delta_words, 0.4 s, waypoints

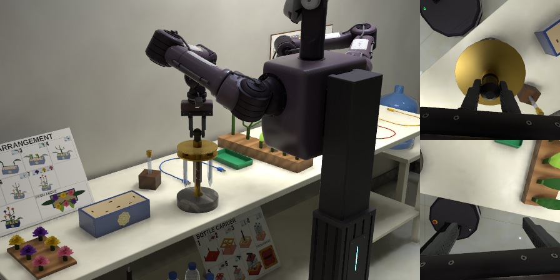R 275 694 2123, 0 100 0, 50 0 87, 110. L -42 690 1937, 1 100 0, -100 1 -1, 31. Base. Camera 967, 0 35 94, 100 0 0

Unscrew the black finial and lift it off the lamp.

R away 1 tipaway 0 L down 1 ccw 51 close 7
